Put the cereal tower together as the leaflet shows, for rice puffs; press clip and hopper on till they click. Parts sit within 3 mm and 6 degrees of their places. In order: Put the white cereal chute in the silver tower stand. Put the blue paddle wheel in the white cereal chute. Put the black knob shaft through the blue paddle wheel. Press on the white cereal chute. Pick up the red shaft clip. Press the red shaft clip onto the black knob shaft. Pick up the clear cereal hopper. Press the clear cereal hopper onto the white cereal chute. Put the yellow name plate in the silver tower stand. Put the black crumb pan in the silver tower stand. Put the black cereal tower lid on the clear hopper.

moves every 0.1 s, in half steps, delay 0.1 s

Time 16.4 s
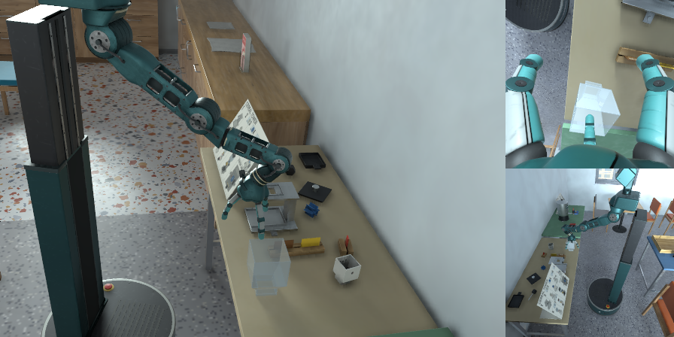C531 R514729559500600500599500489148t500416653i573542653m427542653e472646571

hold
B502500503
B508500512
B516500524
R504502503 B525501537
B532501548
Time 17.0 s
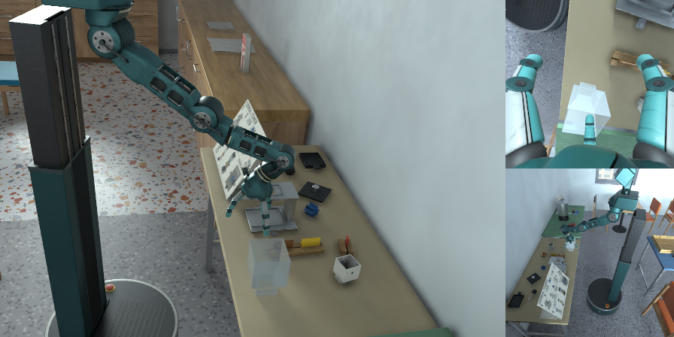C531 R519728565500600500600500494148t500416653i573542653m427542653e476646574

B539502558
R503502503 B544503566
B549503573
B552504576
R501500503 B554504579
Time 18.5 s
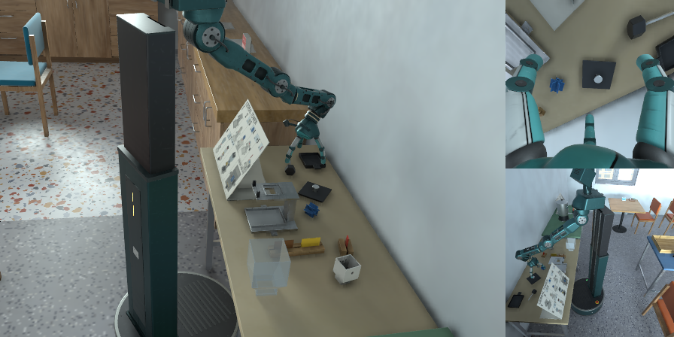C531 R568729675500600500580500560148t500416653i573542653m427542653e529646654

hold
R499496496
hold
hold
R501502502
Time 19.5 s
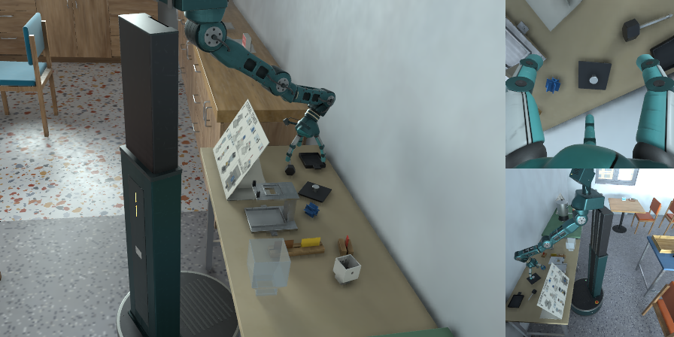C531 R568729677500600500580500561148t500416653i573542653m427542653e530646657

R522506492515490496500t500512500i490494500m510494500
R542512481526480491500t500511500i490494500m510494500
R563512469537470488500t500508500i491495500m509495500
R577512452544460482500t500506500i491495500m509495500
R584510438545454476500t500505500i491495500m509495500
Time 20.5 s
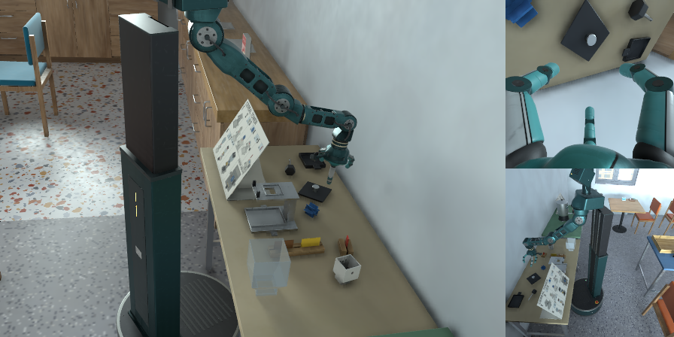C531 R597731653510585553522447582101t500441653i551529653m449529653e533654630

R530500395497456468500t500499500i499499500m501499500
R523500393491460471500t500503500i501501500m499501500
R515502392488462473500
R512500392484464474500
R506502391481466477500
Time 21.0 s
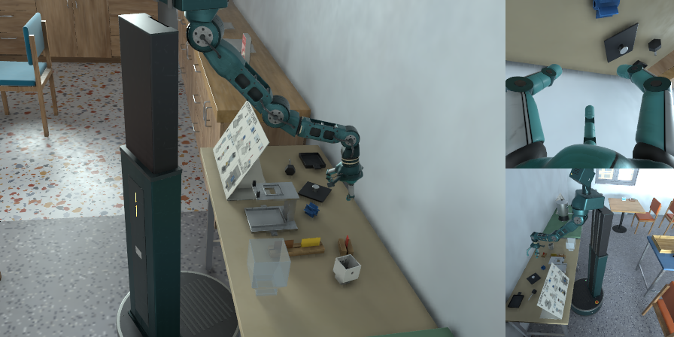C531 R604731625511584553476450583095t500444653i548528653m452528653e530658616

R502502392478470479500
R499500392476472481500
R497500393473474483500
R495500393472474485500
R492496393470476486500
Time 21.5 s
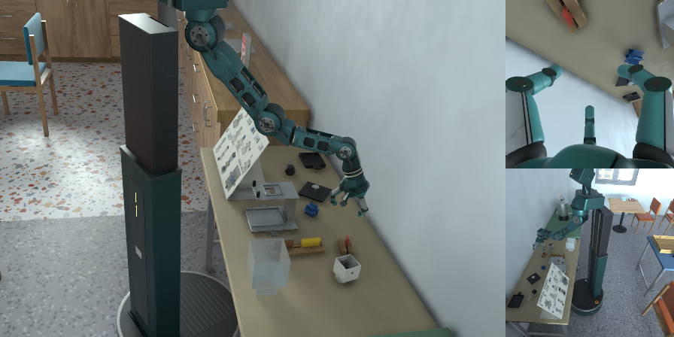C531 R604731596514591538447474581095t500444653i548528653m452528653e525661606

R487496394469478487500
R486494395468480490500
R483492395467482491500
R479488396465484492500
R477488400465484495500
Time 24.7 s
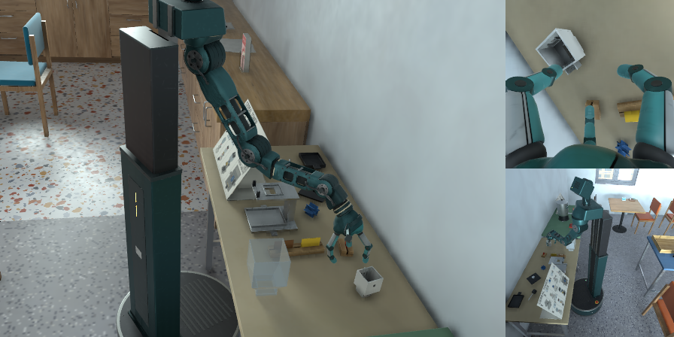C531 R596746546520597491425522562095t500444653i548528653m452528653e514685595

R525480552499506506500
R524482551499506506500
R517486540
R510492525501502502500
R505496512
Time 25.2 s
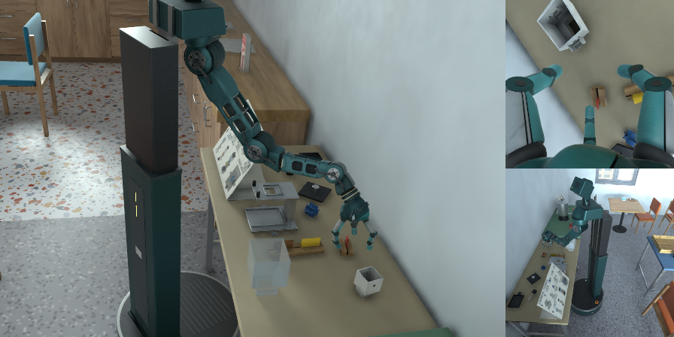C531 R601742558516598490427519565095t500444653i548528653m452528653e518684601

hold
hold
hold
B502500496
B509500484
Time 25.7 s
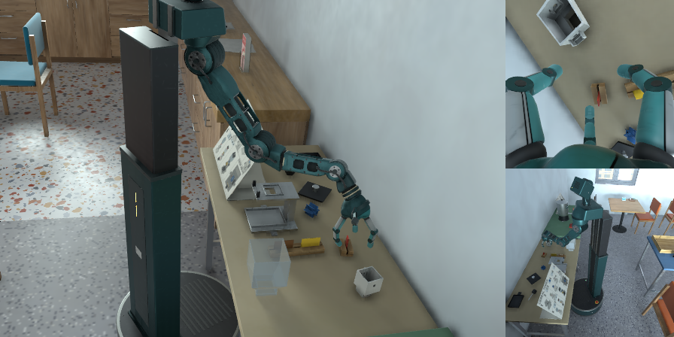C531 R602741560516598490427518566095t500444653i548528653m452528653e519684601

B519499466
R502502499 B529499448
R504504499499502501500 B536498437
B539498431
B539497430
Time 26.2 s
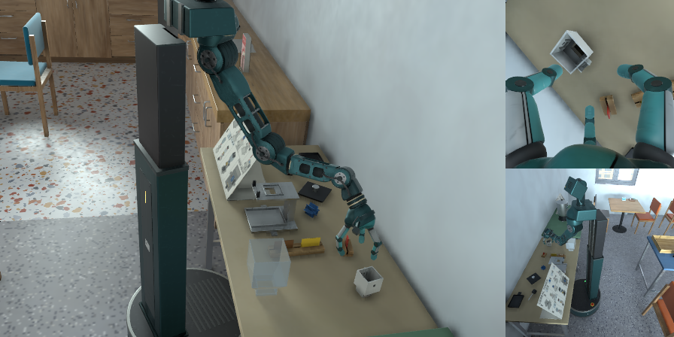C531 R604741544514598487439519577095t500444653i548528653m452528653e526684599

B536498436
B530498448
B521499464
B511499481
R499498502
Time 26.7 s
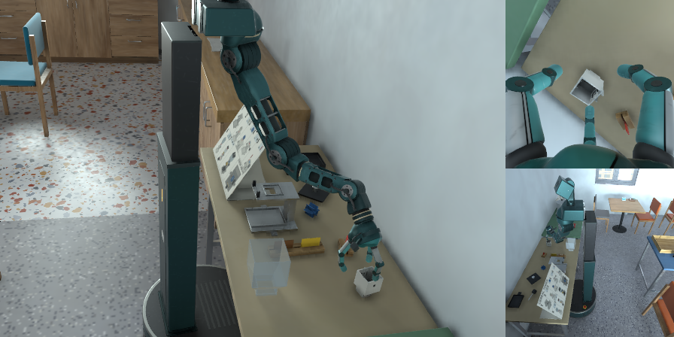C531 R602741525511598485454518587095t500444653i548528653m452528653e537684592

R498498503500498500500
hold
hold
hold
hold
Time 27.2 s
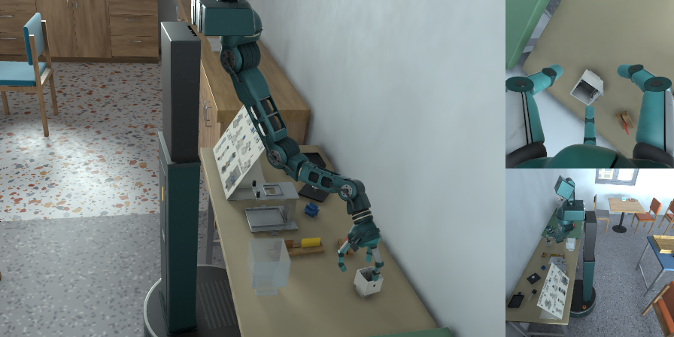C531 R602741525511598485454518587095t500444653i548528653m452528653e538684592

hold
R498498499
hold
hold
R506502506 B500500500
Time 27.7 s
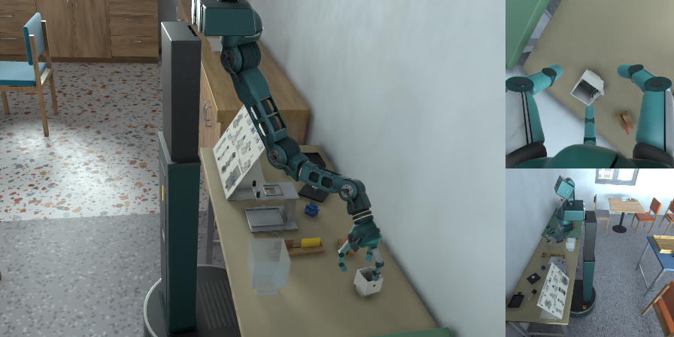C531 R602741525511598485454518587095t500444653i548528653m452528653e538684592

R512506512498502499500
R522510522496504500500
R529516529496506500500
R535516532495508501500
R535516532495508501500
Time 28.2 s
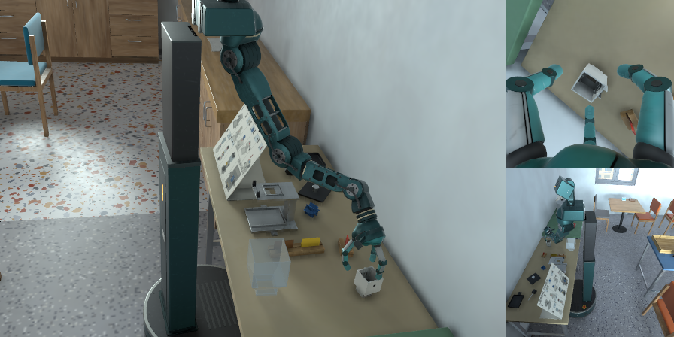C531 R607744530511598482456521588095t500444653i548528653m452528653e540683594

R526512527
R516508516498504499500
hold
R503500502
hold
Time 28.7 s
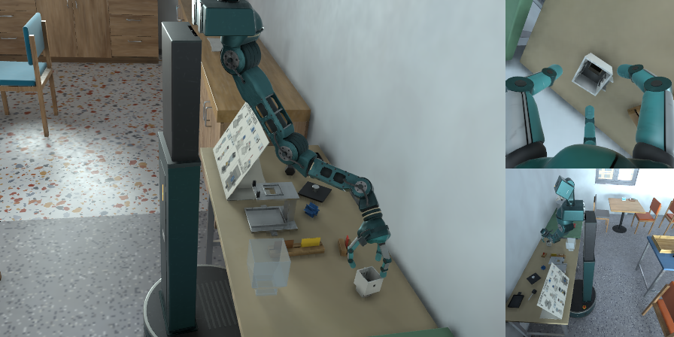C531 R612746534509597479460523589095t500444653i548528653m452528653e545681597

hold
R500508500t500502500i498499500m502499500
R499518497t500504500i496498500m504498500
R500530496t500504500
R503538495t500504500i496498500m504498500
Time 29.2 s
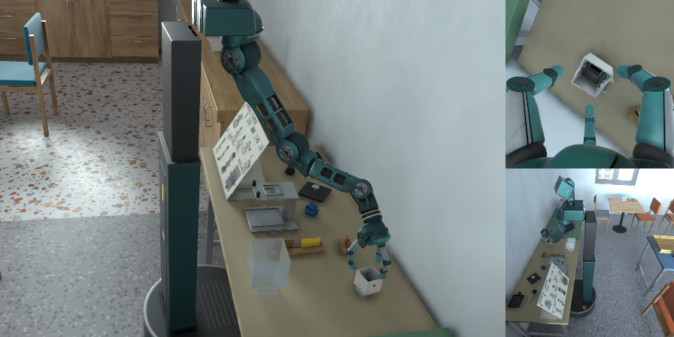C531 R612748534509597480460523589090t500447653i546527653m454527653e545681596

R504540498t500504500i496498500m504498500
R500536500t500505500i496498500m504498500
R500528500t500505500i496497500m504497500
R500518500t500505500i496497500m504497500
Rt500506500i496497500m504497500
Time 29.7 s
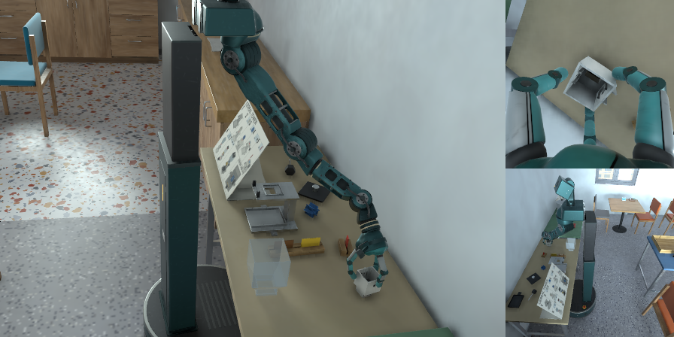C531 R612757533509597480460522589077t500454653i541523653m459523653e550674593

R499504502t500506500i495497500m505497500
Rt500506500i495497500m505497500
Rt500506500i499500500m501499500
Rt500505499i494497499m506497499
Rt500513496i483490495m517490495
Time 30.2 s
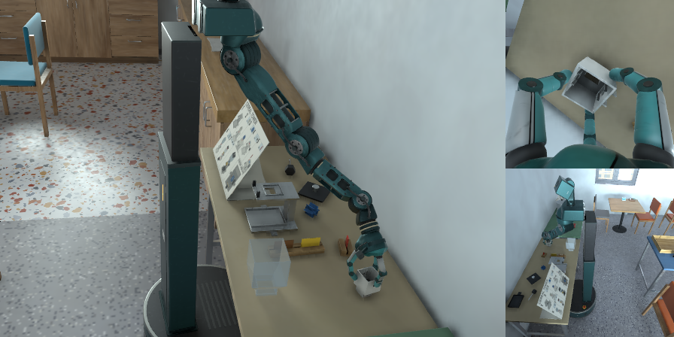C531 R612758534510597480460523589066t500462653i537522653m463521653e552673592

R500500500t500519493i472484490m527484490
Rt500521492i470483488m530483488
R500498500m529484488
R500494500m529484488
R500488500m529484488
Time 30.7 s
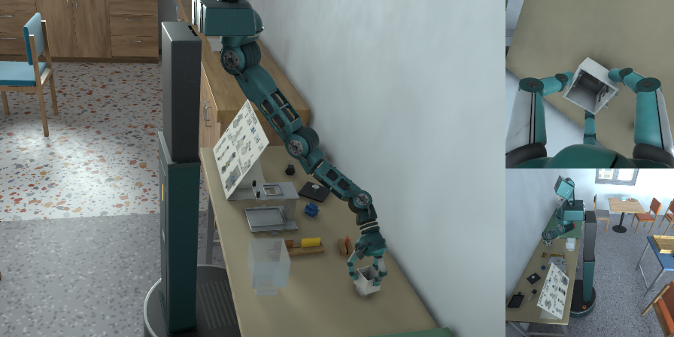C531 R612758534509597480460523589061t500465652i536520652m465520652e552673592

R494474503500502500500i470484488m529484488
R484460507500506500500
R468450518501510498500t500518494i470484488m529485488
R454446526502514497500i470484488m530485488
R437446535503520495500i470485488m530485488
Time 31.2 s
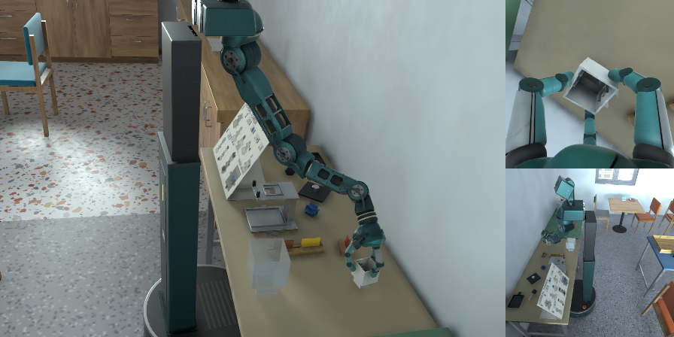C531 R608749536509597480465522591061t500465652i536521652m465520652e543683598

R423446540504526493500i470485488m530485488
R414448544504528493500i470485488m530485488
R411448545504528493500i470485488m530485488
R412446546504530493500i470485488m530486488
R412446546503530495500i470485488m530486488
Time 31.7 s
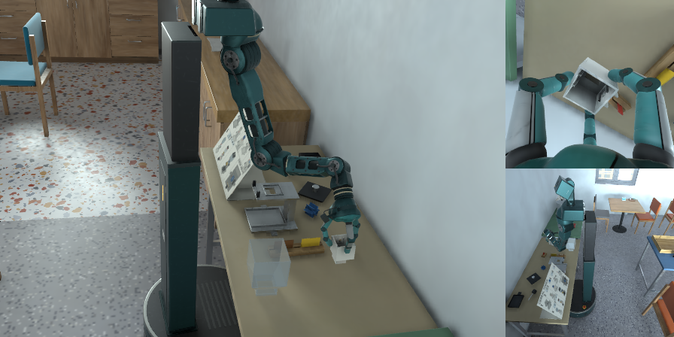C531 R587735547512597480488521597061t500465652i535520652m465520652e526696609

R412448546503530495500i469485488m530486488
R412448546504530493500i469486488m530486488
R412446546504530493500i469486488m530486488
R412446543503530495500i469486488m531486488
R418450540503528495500i469486488m531487488
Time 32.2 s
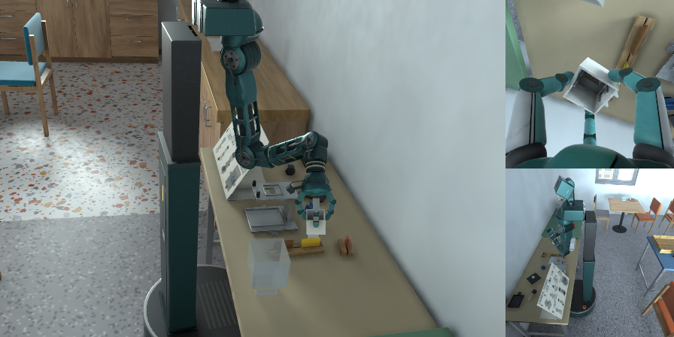C531 R564721560513597480514518597061t500465652i535520652m465520652e512701618

R428456536503526495500i469486488m531487488
R447468527502520497500i469486488m531487488
R465480516501514498500i469486488m531487488
R484490507i469487488m531487488
R495494501i469487488m531487488
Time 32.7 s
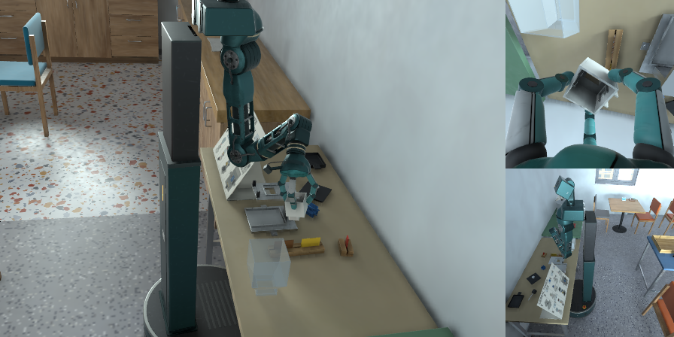C531 R550712567514597479531516594061t500465652i535520652m465520652e505702622

Ri468487488m531488488
Ri468487487m531488487
Ri468487487m531488487
Ri468487487m531488487 B495500500
Ri468487487m531488488 B485500500
Rt500517494i468487487m532488488 B470500500
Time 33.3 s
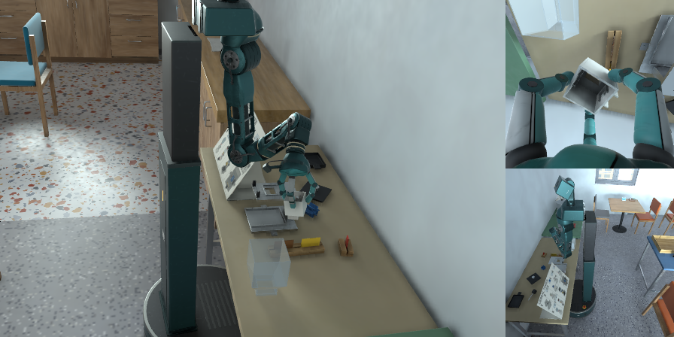C531 R549712567513597479531516594061t500465652i535520652m465520652e505702622

R492498498501500498500i468487487m532488487 B457500499
Ri468487487m532488487 B446500499
Ri468487487m532488487 B440500499
Ri468487487m532488488 B437500499
Rt500517495i467487487m532488488 B438500499
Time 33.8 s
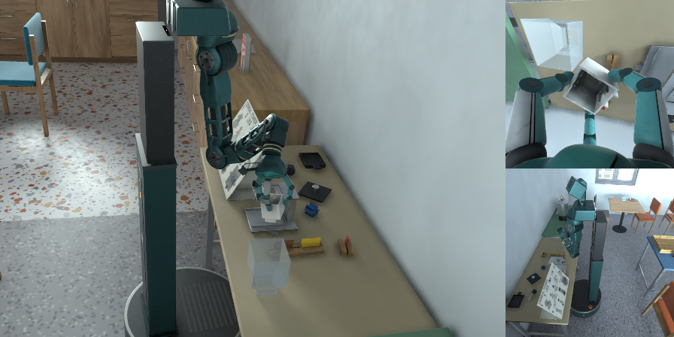C531 R527712560513597480531515594061t500465652i535520652m465520652e483702615

Ri467487487m532488488 B442500500
Ri467487487m532488488 B449500500
Ri468488487m532488487 B460500500
Ri468488487m532489487 B473500500
Ri468488487m532489487 B488500501
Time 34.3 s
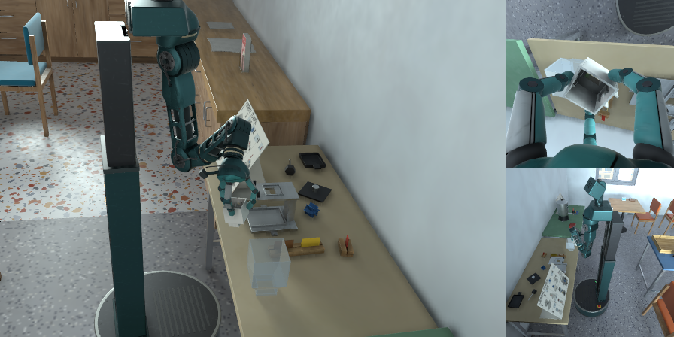C531 R500712551514597480531515594061t500465652i535520652m465520652e456702607

Ri468488488m532489488 B498500509
Rt500516495i468488488m532489488 B501500526
Ri468488488m532489488 B501500545
Ri468488487m532489487 B500500559
R494498501i468488487m532489487 B500500564
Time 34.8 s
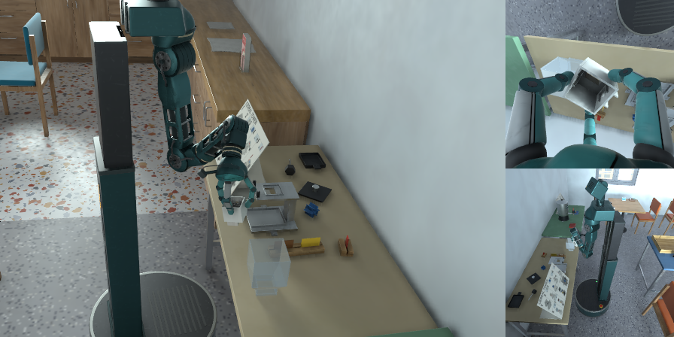C531 R502712555514597481525515596061t500465652i535520652m465520652e454702608

Ri468488487m532489487 B500500561
Ri468488488m532489488 B500500552
Ri468489488m532489488 B500500536
Ri468489487m532489487 B501500518
Ri467488487m533489487 B507500509
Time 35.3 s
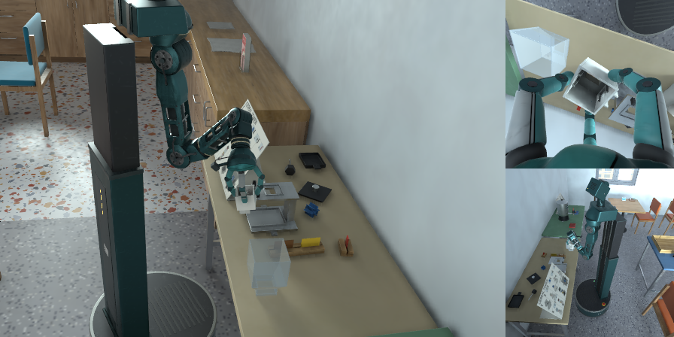C531 R509712571518597483507515599061t500465652i535520652m465520652e452702613

Ri467489487m533489487 B520500514
Ri468489488m532490488 B535501527
Rt500515495i468489488m532490488 B548502539
Ri467489487m533490487 B557503546
Ri467489487m533490487 B561503547
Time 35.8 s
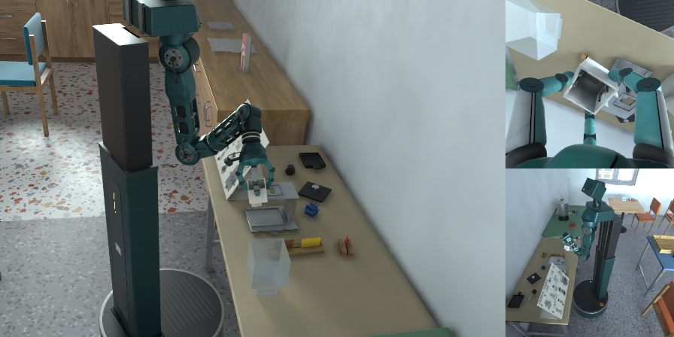C531 R519712581520597485500515599061t500465652i535520652m465520652e462702622

Ri468489488m533490488 B559502545
Ri468489488m532490488 B552502540
Ri467489488m533490488 B541502534
Ri467489487m533490487 B527501522
Ri467489487m533490487 B512500508
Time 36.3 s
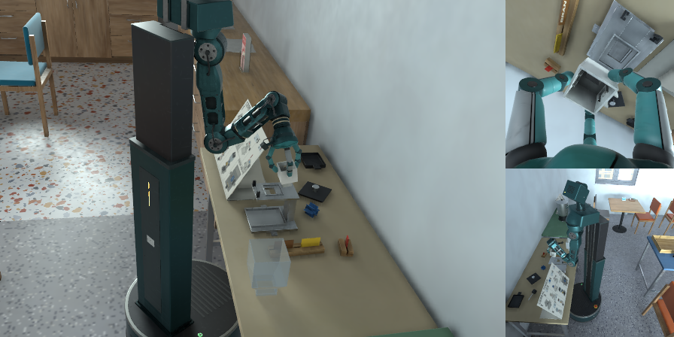C531 R547712618521597488483516597061t500465652i535520652m465520652e482702645

R495498491t500515496i468490488m533490488
R495498491i468490488m533491488
Ri467489488m533490488
Ri467489487m533490487
Ri467490487m533491487
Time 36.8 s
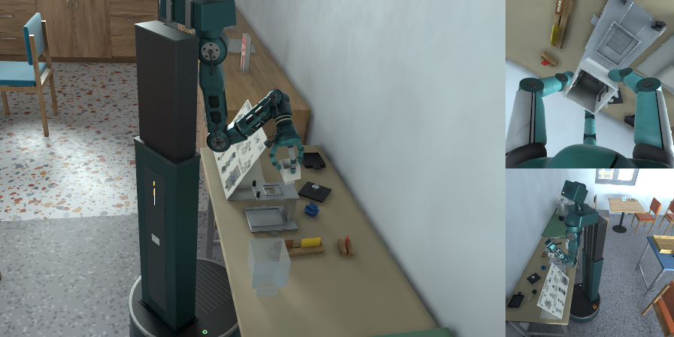C531 R549712620522597489482515597061t500465652i535520652m465520652e484702647

Rt500514496i468490488m533491488
Ri467490488m533491488
Ri467490487m533491487
Ri467490487m533491487
Ri467490488m533491488
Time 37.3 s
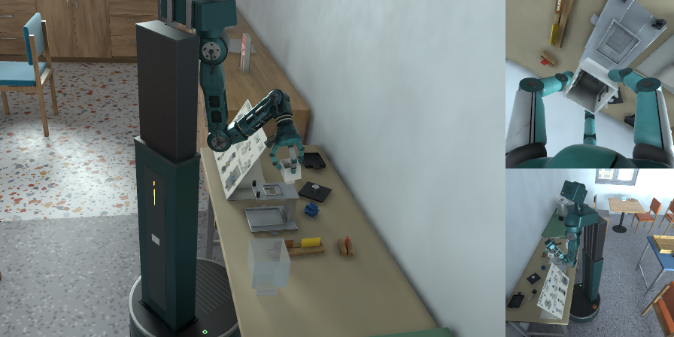C531 R549712621522597489482515597061t500465652i535520652m465520652e484702647

R497502502i468490488m533491488
R490506499499500503500i467490488m533491488
R477512497500500504500i467490488m533491488
R460520495501502506500i467490488m533491488
R451524496501502509500i467490488m533491488
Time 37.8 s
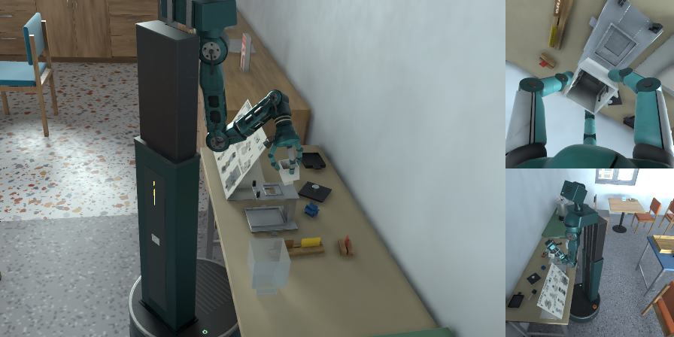C531 R547714621520597489481515597061t500465652i535520652m465520652e481702647

R450526497500502512500i467490488m533492488
R457524497501500509500i467491488m533492488
R470516496501500506500t500513496i467491487m533492487
R483508498500500504500i467491487m533492487
R493504500i467491487m533492487
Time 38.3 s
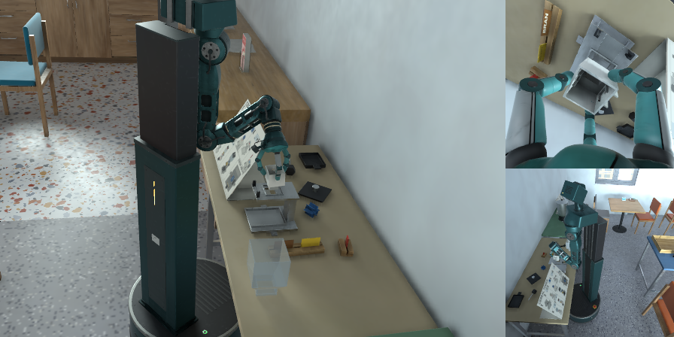C531 R535719620513599489481513597061t500465652i535520652m465520652e471703648

Ri467491488m533492488
Ri467491488m533492488
Ri467491487m533492488
R502502499i467491487m533492488
R503508498502502499500i467491487m533492488
R505514497i467491488m533492488
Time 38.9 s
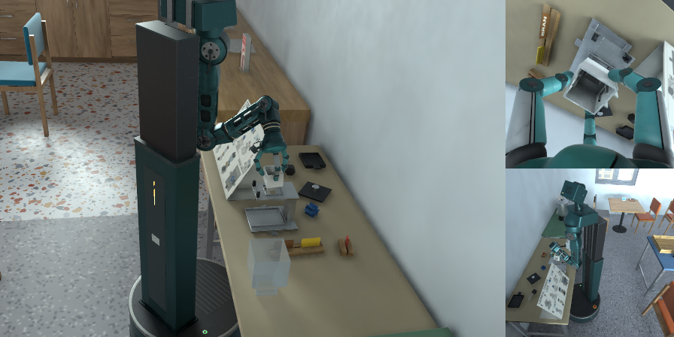C531 R535720619512599489481513597061t500464652i535520652m465520652e470703648

R503514498503500501500i467491488m533492488
R500510500i467491488m533492488
R500506500i467491488m533492488
R499504498i467491488m533492488
R497502495t500512497i467491488m533493488
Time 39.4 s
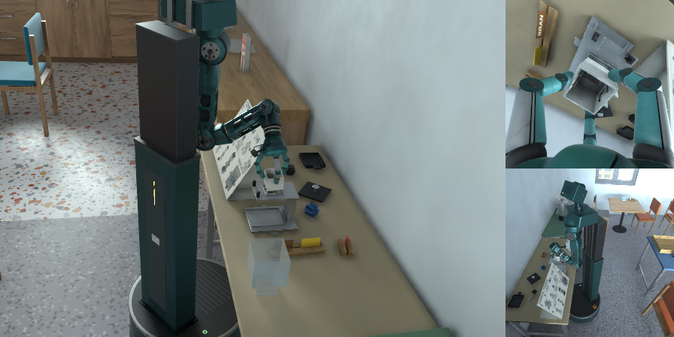C531 R535723619512599491482511598061t500464652i535520652m465520652e470703648

R494502494i467491488m533493488
R496502498498500501500i467492488m533493488
R500504500493500504500i467492487m533493488
R503506505488500507500i466491487m533493488
R507510508486500508500i466491487m533493488
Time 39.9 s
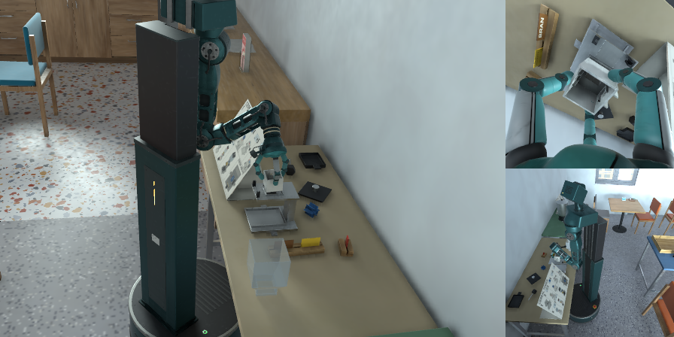C531 R535724618510599489481513597061t500464652i535520652m465520652e469703648

R508516509486500508500i467492488m533493488
R507518508490500506500i467492488m533493488
R504516507i467492488m533492488
R502514503498500501500i467492488m533492488
R501514502i467492488m533492488
